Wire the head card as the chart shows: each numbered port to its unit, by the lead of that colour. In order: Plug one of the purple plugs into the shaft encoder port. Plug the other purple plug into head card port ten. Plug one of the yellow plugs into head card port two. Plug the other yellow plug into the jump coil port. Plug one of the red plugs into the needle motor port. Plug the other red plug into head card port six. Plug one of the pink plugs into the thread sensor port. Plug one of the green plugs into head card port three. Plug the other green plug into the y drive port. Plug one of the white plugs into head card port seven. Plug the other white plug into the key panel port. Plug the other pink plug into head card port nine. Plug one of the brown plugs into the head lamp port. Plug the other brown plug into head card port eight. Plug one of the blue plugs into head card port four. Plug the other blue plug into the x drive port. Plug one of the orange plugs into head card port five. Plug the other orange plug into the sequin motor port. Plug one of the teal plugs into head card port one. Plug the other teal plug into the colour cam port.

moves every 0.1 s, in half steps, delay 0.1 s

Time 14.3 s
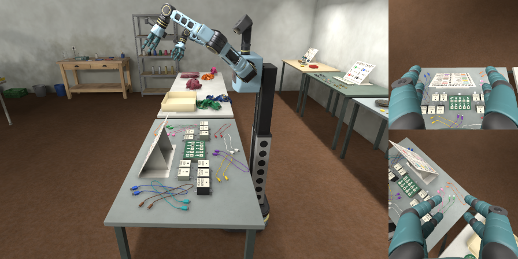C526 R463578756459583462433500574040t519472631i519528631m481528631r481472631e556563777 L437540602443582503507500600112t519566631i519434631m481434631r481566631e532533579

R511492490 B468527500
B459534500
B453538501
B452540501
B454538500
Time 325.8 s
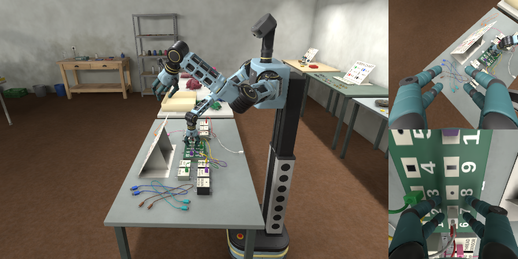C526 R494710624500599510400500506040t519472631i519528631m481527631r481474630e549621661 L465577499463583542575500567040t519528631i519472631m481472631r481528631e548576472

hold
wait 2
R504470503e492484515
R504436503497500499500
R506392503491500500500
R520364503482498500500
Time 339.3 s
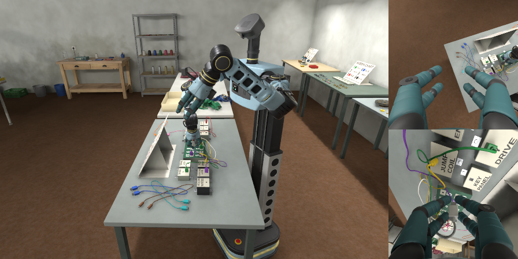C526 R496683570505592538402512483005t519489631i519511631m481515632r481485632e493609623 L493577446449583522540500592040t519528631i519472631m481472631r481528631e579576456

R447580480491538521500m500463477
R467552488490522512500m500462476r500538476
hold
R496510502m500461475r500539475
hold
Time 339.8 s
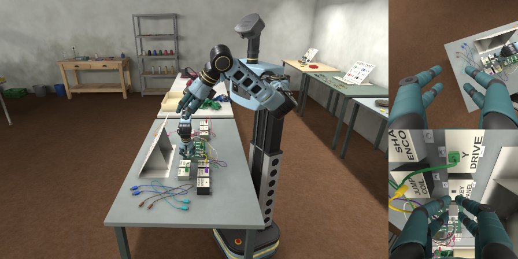C526 R487695566502594533400500505005t519489631i519511631m481515632r481485632e497614618 L493577446449583522540500592040t519528631i519472631m481472631r481528631e579576456

hold
R502500504500500500500
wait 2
R500518504499502498500
R500536504501502497500
R500552504
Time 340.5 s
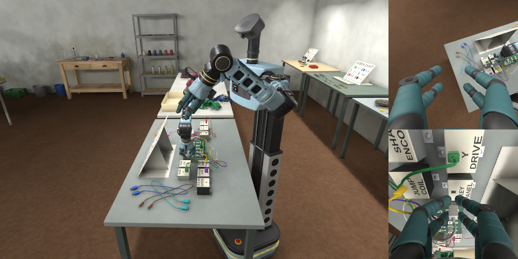C526 R487696566502594533400500505005t519489631i519511631m481515632r481485632e497614618 L493577446449583522540500592040t519528631i519472631m481472631r481528631e579576456

R499554503
R499542503
R501526502
R502514504
R502510504
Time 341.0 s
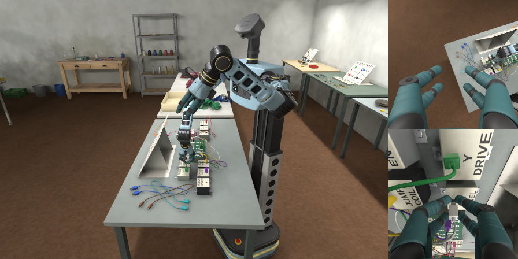C526 R487706566503594534400501506005t519489631i519511631m481515632r481485632e501618614 L493577446449583522540500592040t519528631i519472631m481472631r481528631e579576456

R501508502
R501506502497500499500
R501502502487500500500
R500500504473500500500
R501500506462502502500
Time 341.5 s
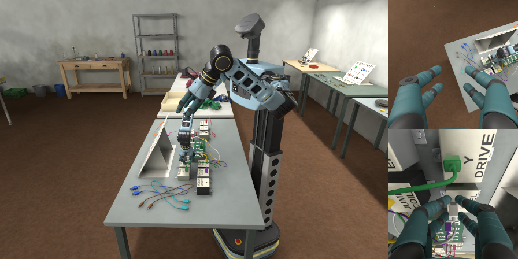C526 R487707566503595532400501506005t519489631i519511631m481515632r481485632e501619614 L493577446449583522540500592040t519528631i519472631m481472631r481528631e579576456

R502500508461502503500
R501500506470500502500
hold
R503500501493500499500
hold
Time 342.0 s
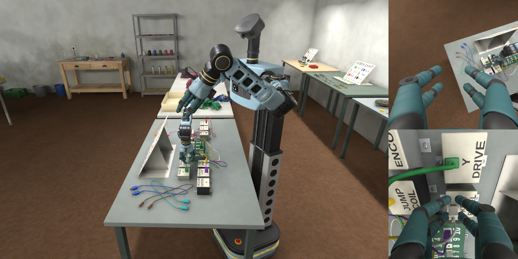C526 R487707567502599511400501506005t519489631i519511631m481515632r481485632e499619628 L493577447449583522540500592040t519528631i519472631m481472631r481528631e579576456

hold
hold
R502506499
R501512497
R501516497
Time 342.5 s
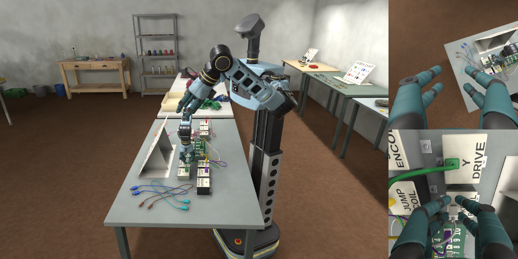C526 R487707566502599511400502506005t519489631i519511631m481515632r481485632e499619628 L493577446449583522540500592040t519528631i519472631m481472631r481528631e579576456

R502518499
R502520499
R503522501
hold
hold
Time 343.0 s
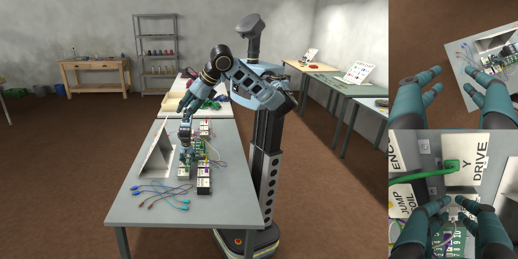C526 R487709566502599512400502506005t519489631i519511631m481514632r481485632e500620627 L493577446449583522540500592040t519528631i519472631m481472631r481528631e579576456

hold
hold
R503504501
R503498501
R503496501
R502494499
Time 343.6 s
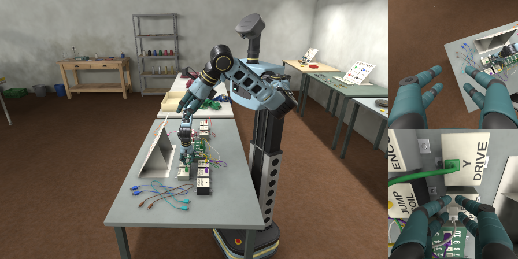C526 R487709566502599512400502506005t519489631i519511631m481515632r481485632e500620627 L493577446449583522540500592040t519528631i519472631m481472631r481528631e579576456

hold
R502496499
R502500499
R502506499t500494500i500507500m500467478r500533478e499496494
Rt500483500i500517500m500478483r500522483
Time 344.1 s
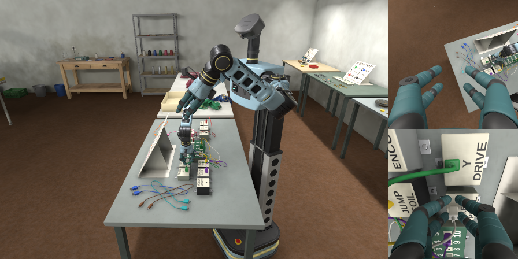C526 R487709566502599511400502506005t519489631i519511631m481515632r481485632e499620627 L493577446449583522540500592040t519528631i519472631m481472631r481528631e579576456

Rm500481485r500519485
Rm500483487r500517487
Rm500485490r500515490
Rm500487492r500513492
Rm500490494r500511494
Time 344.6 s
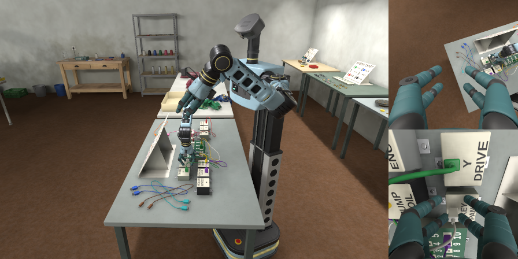C526 R487710566502599511400502506038t519473631i519527631m481515627r481484628e499619627 L492577446449583522540500592040t519528631i519472631m481472631r481528631e579576456

Rm500492496r500509496
Rm500494497r500507497
Rm500496499r500505498
Rm500498500r500502499
Rm500500501r500500501
Rm500501501r500498501
Rm500503502r500496502
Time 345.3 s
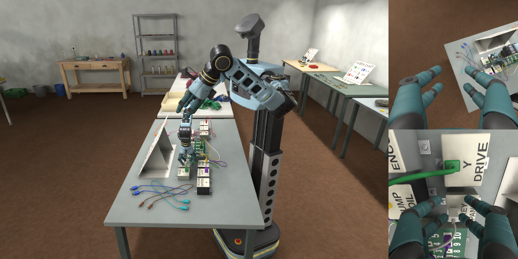C526 R487710566502599510400502506039t519472631i519528631m481517628r481483628e499619627 L493577446449583522540500592040t519528631i519472631m481472631r481528631e579576456

Rm500505502r500495502
Rm500508502r500492502
Rm500508502r500492502
hold
Rm500504501r500496501
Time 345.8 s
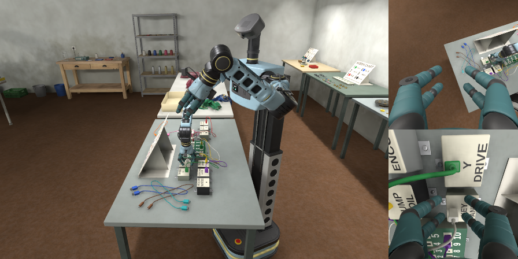C526 R487709566502599510400502506039t519472631i519528631m481525631r481475630e499619627 L493577446449583522540500592040t519528631i519472631m481472631r481528631e579576456

hold
hold
R502474504499500503500
R502442504497500504500
R502402504493500504500
R502374504488500504500
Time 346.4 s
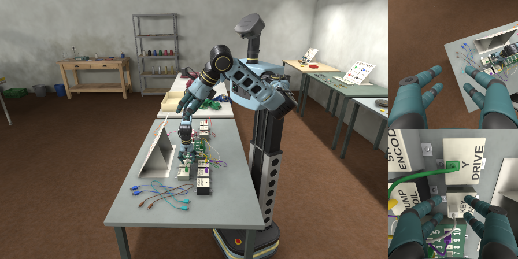C526 R487704566501600509400500506039t519472631i519528631m481528631r481472631e498618629 L493577446449583523540500592040t519528631i519472631m481472631r481528631e579576456

R503356505485500501500e470444559
R503348505487500500500
R500346504490500498500
R502352504495500498500
R501370502
